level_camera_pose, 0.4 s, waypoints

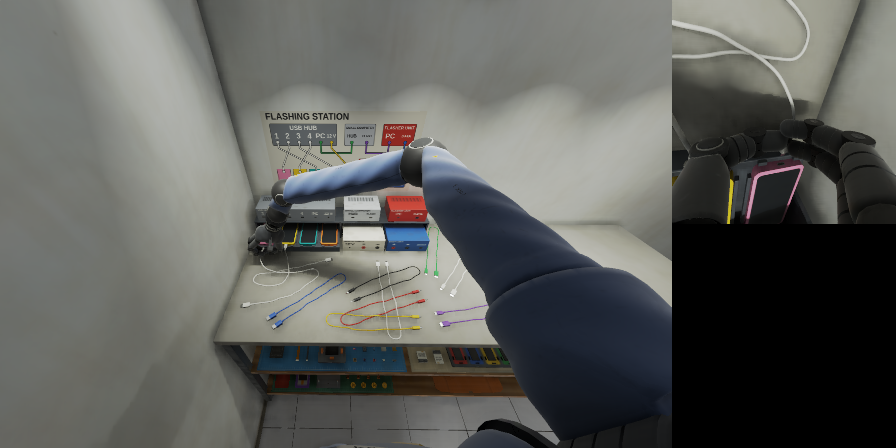R -315 721 659, -41 90 10, -90 -40 -16, 0, tips 0 -7 156, 15 5 157, -15 16 165. Base. Camera 757, 0 65 76, 100 0 0
R421680415459590510410460484000t500500500i500500500m500500500 B500500500

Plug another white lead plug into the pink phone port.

R422683408479598496409479464000t500505499i500498499m500484489
